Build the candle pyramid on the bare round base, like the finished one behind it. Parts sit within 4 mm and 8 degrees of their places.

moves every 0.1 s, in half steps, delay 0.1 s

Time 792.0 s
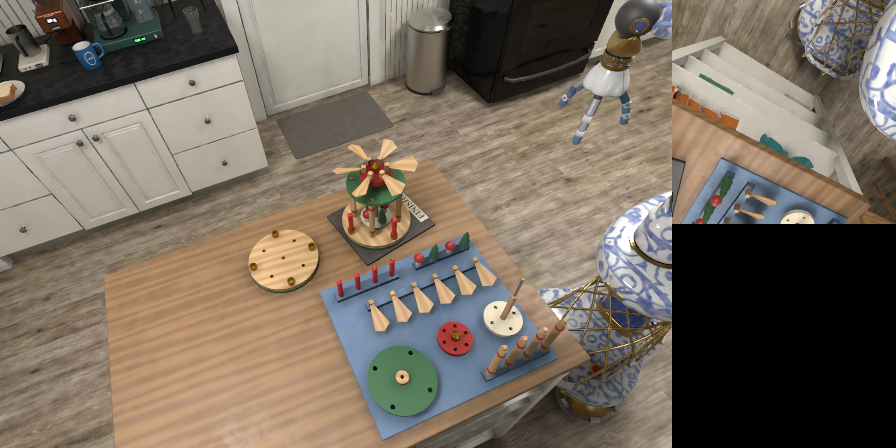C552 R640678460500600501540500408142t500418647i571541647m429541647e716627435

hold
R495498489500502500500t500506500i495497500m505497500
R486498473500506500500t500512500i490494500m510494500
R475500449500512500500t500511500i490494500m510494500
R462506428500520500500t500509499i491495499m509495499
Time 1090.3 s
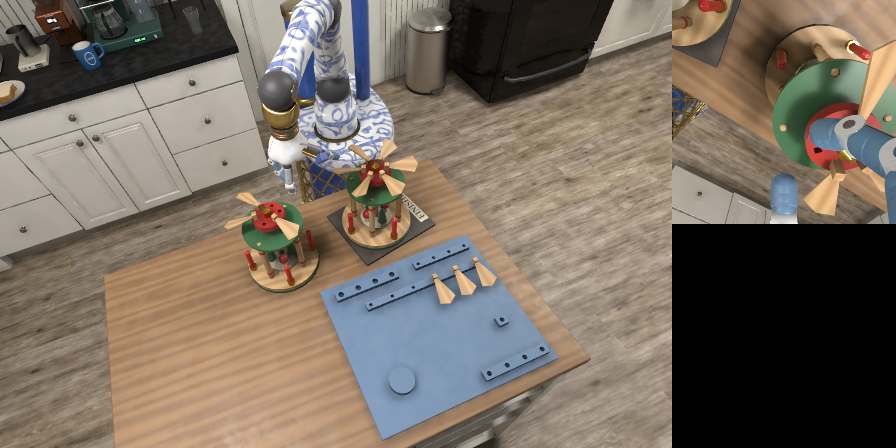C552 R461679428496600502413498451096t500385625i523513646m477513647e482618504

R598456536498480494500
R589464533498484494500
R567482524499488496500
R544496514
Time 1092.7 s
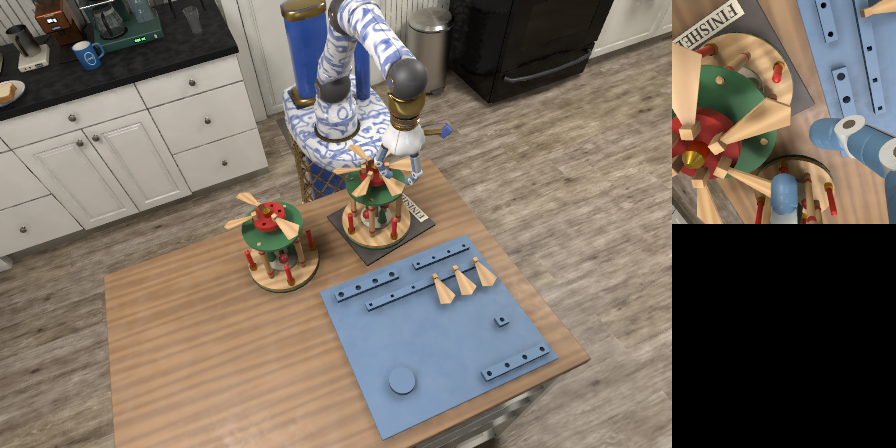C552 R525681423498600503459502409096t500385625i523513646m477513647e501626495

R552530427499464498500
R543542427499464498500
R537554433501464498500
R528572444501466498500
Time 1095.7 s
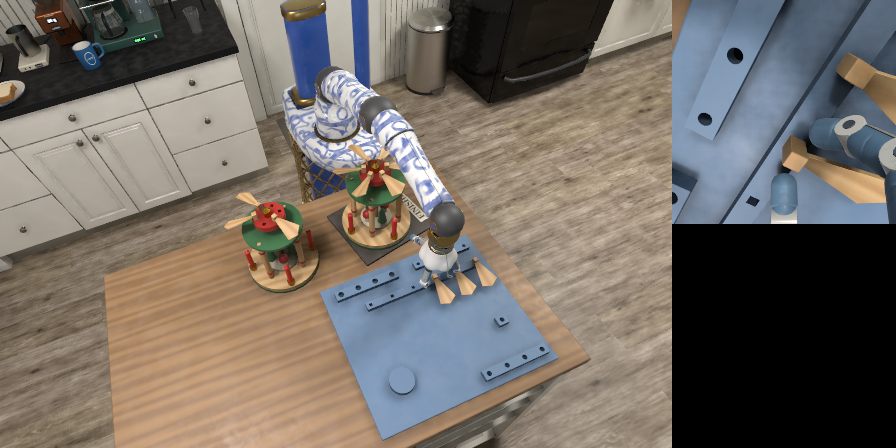C552 R542748396498600506537506407095t500385625i523513647m478513647e513669466

Ri494497500m506497500
Ri493496499m507496499
Ri493496499m507496499
Ri492496498m508496498
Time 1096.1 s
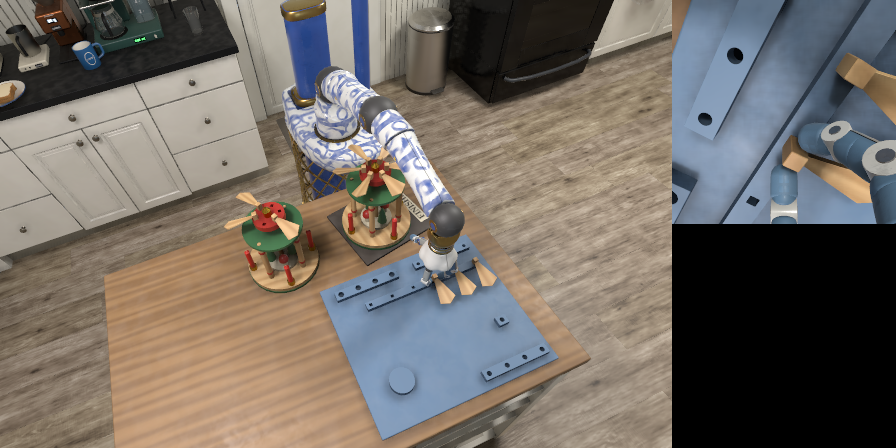C552 R542748396498600506537506407084t500385625i515509647m485509647e513669466

Ri492496498m508495498
Ri491496498m509495497
Ri491497497
Rm508498497
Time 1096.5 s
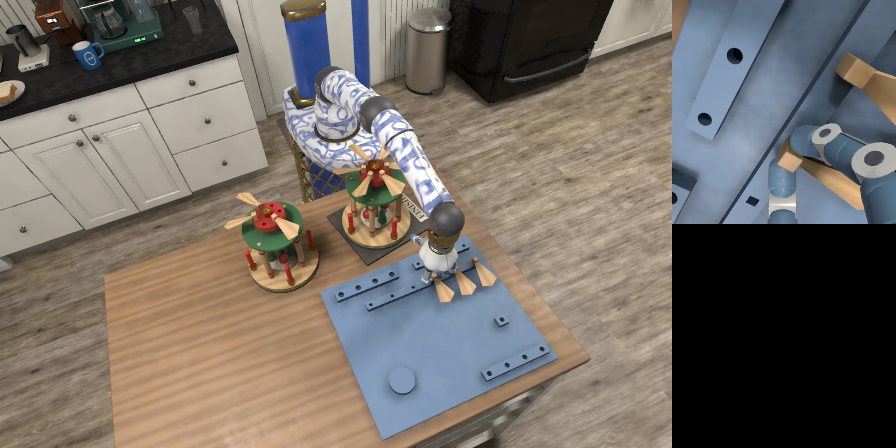C552 R542748396498600506537506407078t500385625i513506648m489505648e513669466

hold
hold
R498494501
R498486501
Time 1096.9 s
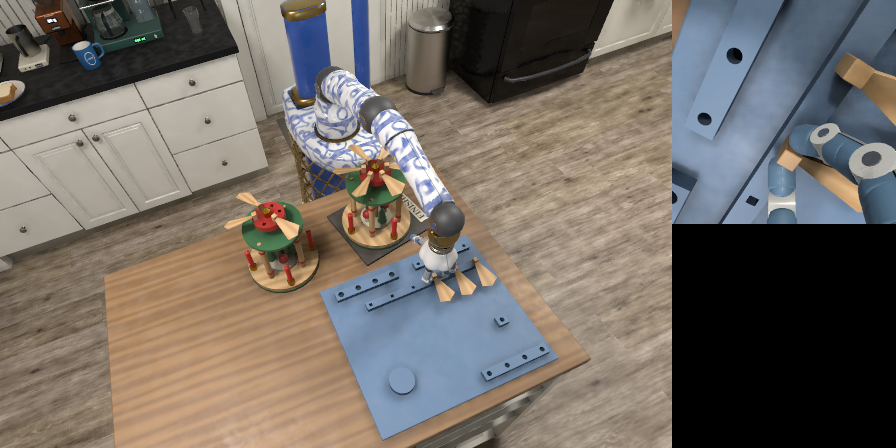C552 R542747396498600506537506407078t500385625i513505648m489505648e513669466

R500478500
R498468501500498500500
R492450500500492500500
R481430499500486500500
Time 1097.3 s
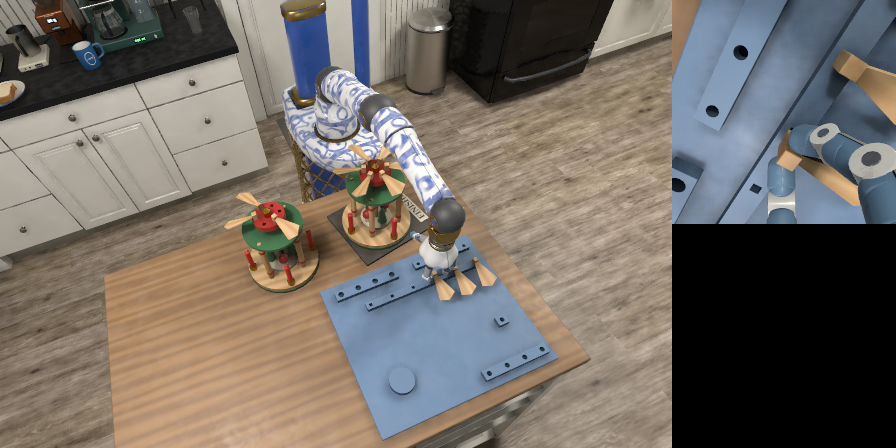C552 R542743396498600506537506407078t500385625i512505648m489504648e513667467

R459416495500480500500
R437410491499474498500
R420416490499468498500
R409424489499466498500
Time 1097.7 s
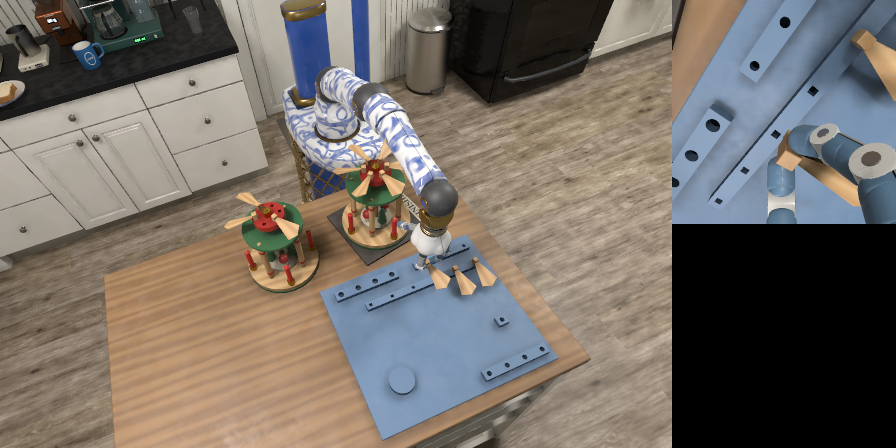C552 R534726395498600505550506414078t500385625i512505648m489504648e507659468

R407432489500464500500
R407438489500464500500
R408442491500464500500
R410446497499464498500
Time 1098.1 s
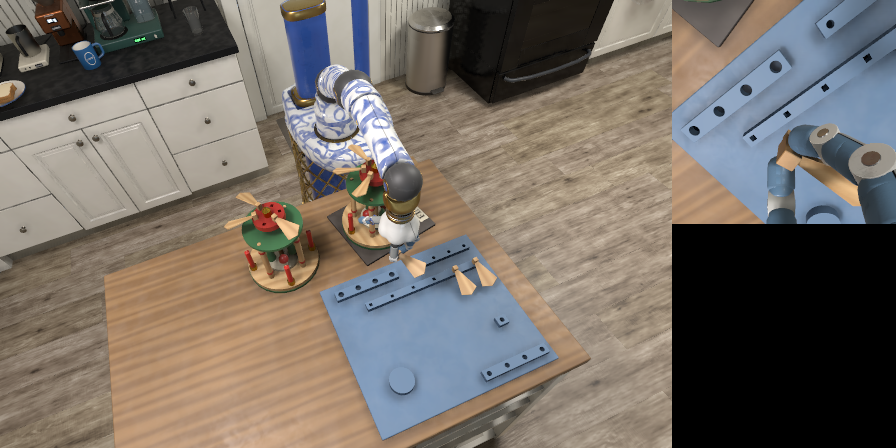C552 R512710393498600504573504432078t500385625i512505648m489504648e494650470

R411446503499462498500
R413446508500462500500
R415448514500464500500
R417448522498464501500
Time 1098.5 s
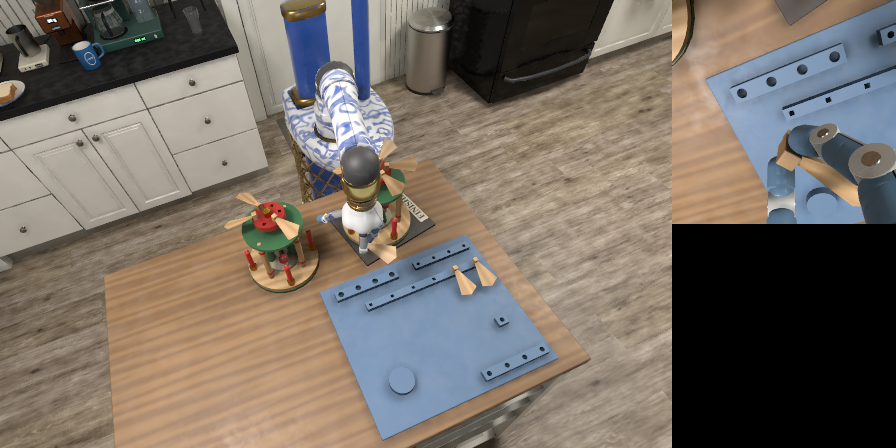C552 R495700393498600503588503452078t500385625i512505648m489504648e487646472

R418446528498464501500
R420444533500464500500
R422446539500464500500
R420446546500464500500
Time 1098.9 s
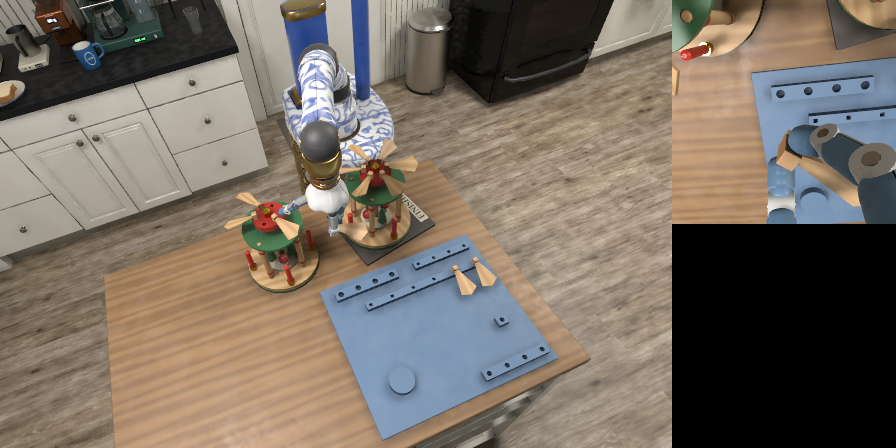C552 R477688399498600502597502477078t500385625i512505648m489504648e478637479

R418446555500462500500
R415452560500462500500
R410476563500466500500
R414506562500468500500
